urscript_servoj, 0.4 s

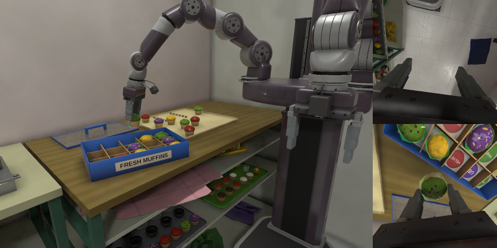R joints 36 49 8 82 -10 31 33, 466 -512 129, 9 -18 -98, 87 48 -1, 51. L joints -2 33 8 103 0 36 2, 466 174 172, 0 0 -100, 0 100 0, 94. Torso joints 743. Base. Camera 967 282 358, -69 -67 -28, -69 72 -2
servoj([0.6346, 0.8501, 0.1367, 1.4353, -0.1755, 0.5385, 0.5725]) # right
rq_move(116) # right
servoj([-0.0338, 0.5838, 0.1338, 1.7981, -0.0029, 0.6255, 0.0361]) # left
rq_move(0) # left
set_torso([0.743])
set_base([0.000, 0.000, 0.0000])

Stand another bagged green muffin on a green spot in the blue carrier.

servoj([0.4273, 1.0515, 0.0443, 1.1391, -0.1776, 0.7444, 0.7566]) # right
rq_move(123) # right
servoj([-0.0337, 0.5824, 0.1341, 1.7997, -0.0017, 0.6251, 0.0350]) # left
set_base([0.000, 0.000, 0.0001])
